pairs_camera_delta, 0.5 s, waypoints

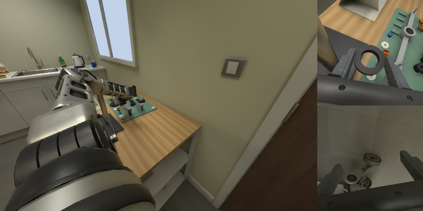R 336 667 -153, 0 87 50, -42 45 -79, 110. L -318 -16 771, -66 28 69, 57 -41 71, 56. Base. Head 55 30. Camera 1293, 0 -87 -50

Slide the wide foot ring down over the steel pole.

R: position x=+0 y=+0 z=+0 | L: position x=+11 y=-91 z=-49 rotation rx=+0.0 ry=-2.8 rz=-1.6 grip=-10 | base forward=+0 left=+0 turn_left=+0.0
